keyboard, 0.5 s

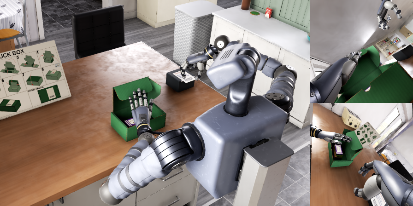R 227 968 1627, -9 100 1, -98 -9 16, 44, tips 15 18 125, 24 77 126, 6 77 125, -10 40 66, -21 39 60. L 2 1094 1490, -15 53 83, 10 85 -52, 29, tips 55 -104 74, 27 -143 97, 4 -154 102, -18 -143 100, -40 -121 88. Base. Camera 2129, 3 57 82, 100 -6 0

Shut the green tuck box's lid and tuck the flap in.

R> x1 L> d3 r46 s88 k13 e6 l3 x1 ring 0 -1 -2 little 0 -2 -2
